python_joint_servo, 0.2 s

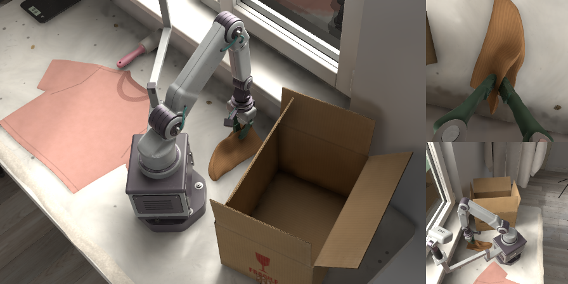R joints -45 50 127 -9 11 7, 218 206 67, -8 -12 -99, -73 68 -3, 4. Camera 304 -1025 1685, -9 59 -80, 100 3 -8
arm.servo_j([-0.780, 0.871, 2.224, -0.163, 0.195, 0.124])
arm.gripper.move(0.004)

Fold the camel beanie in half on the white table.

arm.servo_j([-0.749, 0.797, 2.242, -0.079, 0.251, 0.007])
arm.gripper.move(0.000)
